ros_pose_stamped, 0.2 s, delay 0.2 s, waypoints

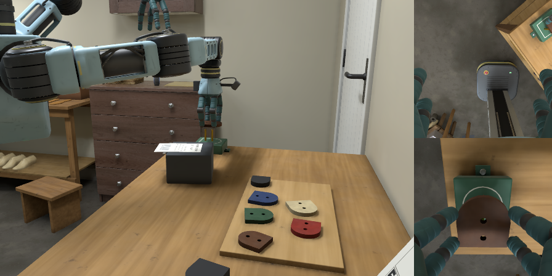R 588 -88 96, 0 0 -100, -75 -67 0, 50, tips 19 -33 131, 19 34 131, -19 35 131, -19 -35 131. L 528 157 385, 0 0 -100, 0 -100 0, 112, tips 19 66 131, 19 -66 131, -19 -66 131, -19 66 131. Base. Camera -64 -1004 335, 55 79 -25, 82 -57 0
right_pose: {position: {x: 0.5883, y: -0.0876, z: 0.0958}, orientation: {x: 0.913, y: -0.409, z: 0.000, w: 0.001}}
right_gripper: {position: 0.0504}
right_thumb: {thumb_x: 0.0186, thumb_y: -0.0327, thumb_z: 0.1308}
right_index: {index_x: 0.0186, index_y: 0.0338, index_z: 0.1312}
right_middle: {middle_x: -0.0186, middle_y: 0.0348, middle_z: 0.1308}
right_ring: {ring_x: -0.0186, ring_y: -0.0346, ring_z: 0.1311}
left_pose: {position: {x: 0.5277, y: 0.1571, z: 0.3854}, orientation: {x: 1.000, y: 0.000, z: -0.001, w: 0.000}}
left_gripper: {position: 0.1117}
left_thumb: {thumb_x: 0.0185, thumb_y: 0.0661, thumb_z: 0.1311}
left_index: {index_x: 0.0186, index_y: -0.0661, index_z: 0.1310}
left_middle: {middle_x: -0.0186, middle_y: -0.0661, middle_z: 0.1310}
left_ring: {ring_x: -0.0186, ring_y: 0.0661, ring_z: 0.1310}
base: {forward: 0.0000, left: 0.0000, turn_left: 0.000}

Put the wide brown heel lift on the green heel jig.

right_pose: {position: {x: 0.5861, y: -0.0836, z: 0.0858}, orientation: {x: 0.912, y: -0.410, z: -0.001, w: 0.002}}
right_gripper: {position: 0.0360}
right_thumb: {thumb_x: 0.0186, thumb_y: -0.0301, thumb_z: 0.1300}
right_index: {index_x: 0.0186, index_y: 0.0288, index_z: 0.1302}
right_middle: {middle_x: -0.0186, middle_y: 0.0295, middle_z: 0.1302}
right_ring: {ring_x: -0.0186, ring_y: -0.0301, ring_z: 0.1302}
left_pose: {position: {x: 0.5279, y: 0.1573, z: 0.3854}, orientation: {x: 1.000, y: 0.000, z: 0.000, w: 0.000}}
base: {forward: -0.0002, left: 0.0001, turn_left: 0.000}
